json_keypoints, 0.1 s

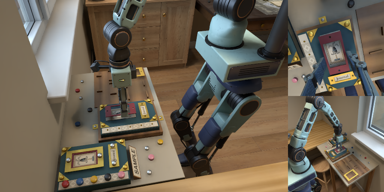R 461 127 76, 0 0 -100, -3 -100 0, 57. Base. Camera 509 729 632, -16 -75 -65, -98 21 0
{"arm": {"points": [461.4, 127.6, 195.9, 462.5, 165.9, 75.8, 460.4, 88.9, 75.9]}, "base": [0.0, 0.0, 0.000]}

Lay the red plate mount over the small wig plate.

{"arm": {"points": [463.2, 126.2, 190.9, 463.9, 162.2, 70.8, 462.5, 89.8, 70.9]}}
